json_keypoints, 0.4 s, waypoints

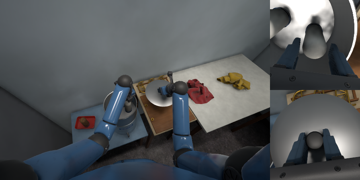R 569 -207 385, 55 15 -82, 27 -96 0, 33. L 510 25 339, 2 -1 -100, 51 -86 2, 58. Base. Camera 103 -4 1070, 57 -3 -82, -5 -100 0
{"right": {"points": [503.7, -225.7, 483.4, 562.4, -181.8, 384.7, 576.5, -232.8, 384.6]}, "left": {"points": [508.1, 26.8, 458.9, 530.1, -8.2, 339.6, 490.5, 58.9, 338.1]}, "base": [0.0, 0.0, 0.000]}

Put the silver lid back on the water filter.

{"right": {"points": [497.9, -200.8, 492.0, 554.9, -158.2, 393.1, 568.7, -198.2, 392.9]}, "left": {"points": [470.9, 69.3, 521.7, 517.8, 31.2, 411.0, 473.5, 93.9, 398.0]}, "base": [0.0, 0.1, 0.000]}
